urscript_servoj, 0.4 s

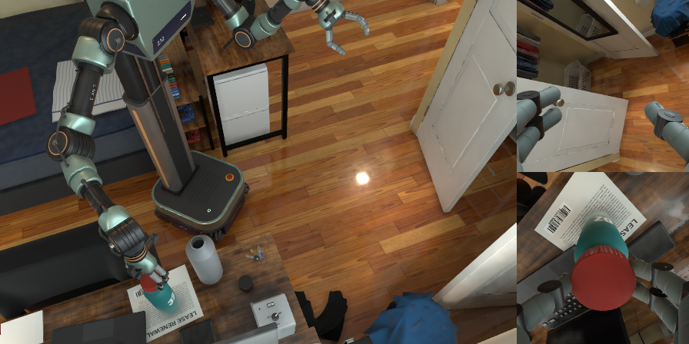R joints 7 62 65 55 -79 -28, 416 -694 250, 6 -13 -99, 99 11 4, 50, tips 0 -35 145, 12 33 146, -12 33 146. L joints 35 -1 107 0 -91 28, 682 223 511, 78 -2 -63, -56 -48 -68, 79, tips 0 49 145, 12 -48 147, -12 -48 147. Torso joints 883. Camera 910 -867 1352, -28 48 -83, 90 44 -5
servoj([0.1258, 1.0784, 1.1337, 0.9673, -1.3821, -0.4800]) # right
rq_move(153) # right
set_thumb([0.000, -0.035, 0.145]) # right
set_index([0.012, 0.033, 0.146]) # right
set_middle([-0.012, 0.033, 0.146]) # right
servoj([0.6167, -0.0244, 1.8694, 0.0025, -1.5912, 0.4910]) # left
rq_move(95) # left
set_thumb([0.000, 0.049, 0.145]) # left
set_index([0.012, -0.048, 0.147]) # left
set_middle([-0.012, -0.048, 0.147]) # left
set_torso([0.883])

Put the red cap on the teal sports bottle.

servoj([0.1575, 1.0619, 1.0940, 0.9451, -1.3824, -0.5112]) # right
rq_move(184) # right
set_thumb([0.000, -0.019, 0.141]) # right
set_index([0.012, 0.019, 0.143]) # right
set_middle([-0.012, 0.019, 0.143]) # right
rq_move(93) # left
